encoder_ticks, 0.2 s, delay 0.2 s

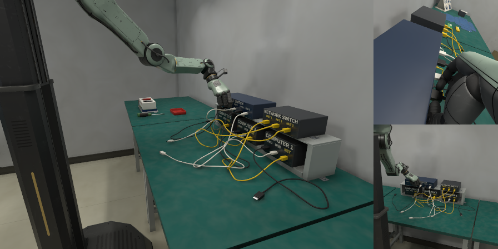R joints -19 41 45 -41 -91 123, 743 67 951, 28 -7 -96, -13 -99 3, 12, tips 21 34 128, 24 78 130, 8 53 85, -13 48 77. Torso joints 794. Base. Camera 206 -923 1211, 28 91 -30, 95 -30 -2
1831,2513,2556,1577,1012,3451,12,21,34,128,24,78,130,8,53,85,-13,48,77,794,0,0,2048

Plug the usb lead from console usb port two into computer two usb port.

1820,2418,2785,1568,923,3356,12,22,34,129,23,79,131,7,52,89,-13,48,79,794,0,0,2048
